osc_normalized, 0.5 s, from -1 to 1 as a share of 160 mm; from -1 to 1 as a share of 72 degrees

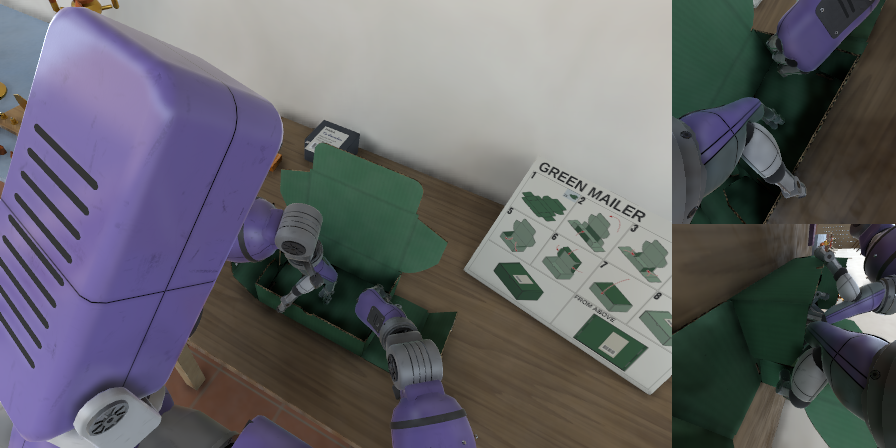R 522 -153 48, 82 -4 -57, 3 100 -4, 0, tips 17 38 106, 19 51 108, 6 45 63, -10 42 56. L 434 -8 43, -41 22 -88, -78 41 47, 96, tips 15 9 123, 24 -106 124, 6 -106 124, -10 -40 66. Base. Camera 88 -220 788, 58 26 -77, 48 -88 6

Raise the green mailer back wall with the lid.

[-0.013, -0.006, -0.005, 0.004, -0.117, 0.006, 0.99, 0.000, 0.000, 0.000, 0.000, 0.000, 0.000, 0.000, 0.000, 0.000, 0.000, 0.010, -0.008, 0.000, 0.000, 0.000, 0.000, 0.000, 0.000, -1.00, 0.000, 0.000, 0.000, 0.000, 0.000, 0.000, -0.001, 0.006, 0.006, 0.000, 0.000, 0.000, 0.000, 0.000, 0.000]
